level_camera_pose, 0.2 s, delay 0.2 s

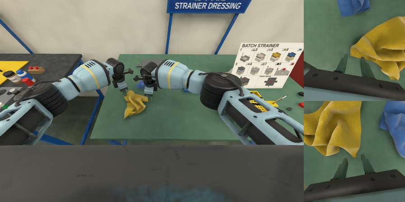R -12 530 414, 0 100 1, 13 -1 99, 40. L -191 532 452, 0 100 0, 48 0 -88, 36. Base. Head 0 54. Camera 573, 0 81 58, 100 0 0
R497633354500600501513499599040 L452633363500600500548500412036 B500500500 E500500

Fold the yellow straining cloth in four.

R497636354500600501513499599040 L452637363500600500548500412036
